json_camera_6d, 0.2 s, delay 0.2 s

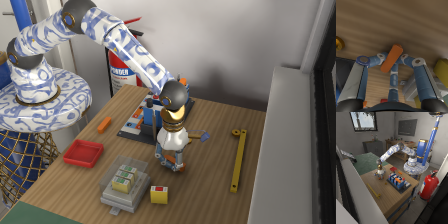R 16 157 909, 1 80 60, -59 49 -64, 11, tips 0 -17 146, 7 10 143, -5 10 142. Base. Camera 692, 0 -80 -61
{"arm": {"position": [0.016, 0.157, 0.909], "rotation": [0.809, 0.349, -0.474, -0.588, 0.494, -0.640], "gripper": 0.011, "thumb": [0.000, -0.017, 0.146], "index": [0.007, 0.010, 0.143], "middle": [-0.005, 0.010, 0.142]}, "base": [0.000, 0.000, 0.000]}

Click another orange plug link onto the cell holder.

{"arm": {"position": [0.016, 0.133, 0.898], "rotation": [0.841, 0.318, -0.438, -0.541, 0.511, -0.668], "gripper": 0.010, "thumb": [0.000, 0.010, 0.130], "index": [-0.012, -0.008, 0.126], "middle": [0.012, -0.010, 0.126]}, "base": [0.000, 0.000, 0.000]}
